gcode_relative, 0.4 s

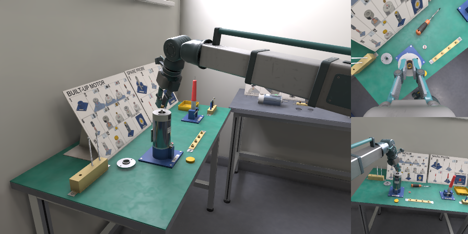R 806 -309 227, 36 -27 -89, -60 -80 0, 13. Base. Camera 452 498 500, 33 -88 -35, -93 -35 2

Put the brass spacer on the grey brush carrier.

G91 G1 X0.0 Y0.2 Z-10.9 A0.0 B0.0 C0.0 S7.0
